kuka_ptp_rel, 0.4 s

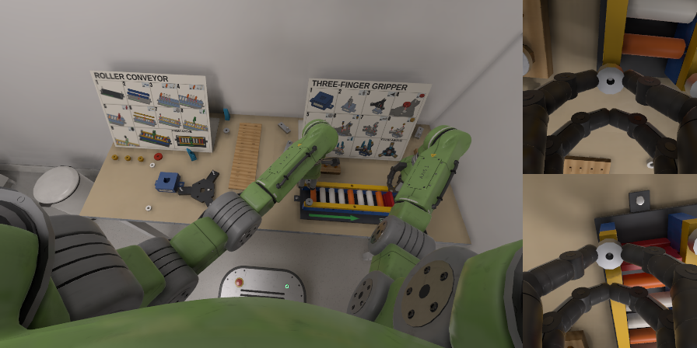R joints 32 0 51 50 136 125 -69, 473 -440 80, 0 0 -100, -99 11 0, 17, tips 19 -16 146, 18 16 146, -18 4 141, -18 -5 141. L joints -39 10 46 39 40 -119 84, 468 -118 79, 0 0 -100, -100 -7 0, 17, tips 19 16 146, 18 -16 145, -18 -5 142, -18 5 142. Torso joints 755. Base. Camera 98 3 802, 47 4 -88, 8 -100 0

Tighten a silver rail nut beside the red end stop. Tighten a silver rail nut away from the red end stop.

R: PTP_REL {A1 0.30, A2 7.29, A3 -9.45, A4 2.90, A5 -1.10, A6 1.97, A7 49.78}
R: GRIP(1.9)
L: PTP_REL {A1 0.33, A2 5.85, A3 -7.43, A4 1.64, A5 0.19, A6 -0.41, A7 -48.91}
L: GRIP(1.5)
